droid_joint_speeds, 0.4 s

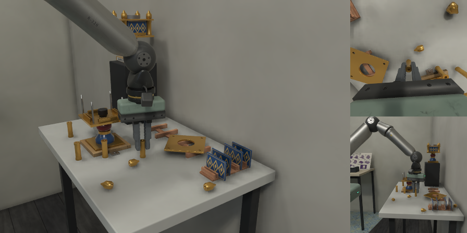R joints -27 40 -30 99 25 49 91, 575 51 35, 0 0 -100, -97 26 0, 14. Torso joints 500. Base. Camera 230 -583 357, 55 77 -32, 82 -57 1

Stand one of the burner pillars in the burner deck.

[-0.01, -0.08, -0.02, -0.02, -0.07, 0.10, -0.04, 1.00, 0.000, 0.000, 0.000, 0.000]
